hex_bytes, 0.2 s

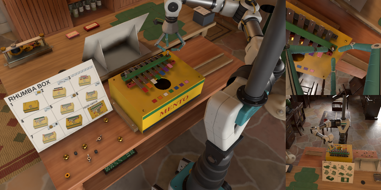R 142 792 1004, 1 100 5, 82 -4 57, 35, tips 0 -25 168, 21 12 167, -21 12 168. Base. Camera 1759, 0 76 66, 100 0 0

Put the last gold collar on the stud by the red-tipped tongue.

800805797800800800CCF800800800800800800800800800800800800
